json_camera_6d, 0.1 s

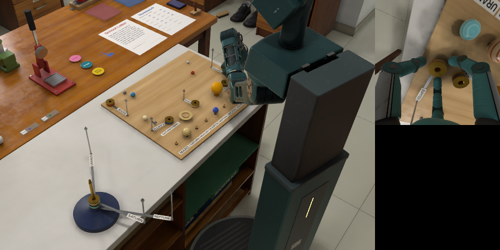R 215 -220 1894, -2 73 69, -71 47 -52, 48, tips 0 -33 152, 28 16 153, -28 16 152. Base. Camera 1167, 2 -73 -69
{"arm": {"position": [0.215, -0.220, 1.894], "rotation": [0.706, 0.495, -0.506, -0.708, 0.475, -0.523], "gripper": 0.048, "thumb": [0.000, -0.033, 0.152], "index": [0.028, 0.016, 0.153], "middle": [-0.028, 0.016, 0.152]}, "base": [0.000, 0.000, 0.000]}

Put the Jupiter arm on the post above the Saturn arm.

{"arm": {"position": [0.215, -0.220, 1.894], "rotation": [0.706, 0.496, -0.505, -0.708, 0.475, -0.523], "gripper": 0.046, "thumb": [0.000, -0.030, 0.152], "index": [0.026, 0.015, 0.153], "middle": [-0.026, 0.015, 0.153]}, "base": [0.000, 0.000, 0.000]}
